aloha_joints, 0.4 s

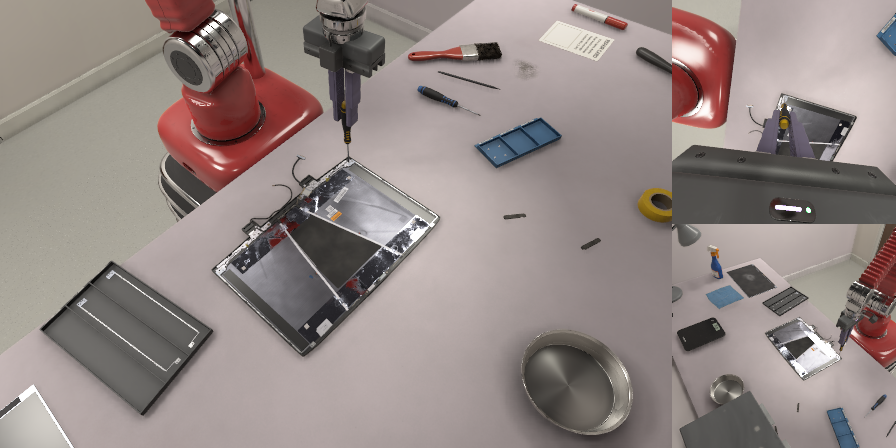R joints -12 -12 131 -2 61 97, 341 60 135, 0 -4 -100, 99 12 0, 17. Camera 797 -412 720, -43 39 -82, 74 67 -6
[-0.218, -0.208, 2.282, -0.043, 1.073, 1.691, 0.13]

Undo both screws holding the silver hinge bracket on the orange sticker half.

[-0.217, -0.227, 2.304, -0.040, 1.036, 0.923, 0.06]
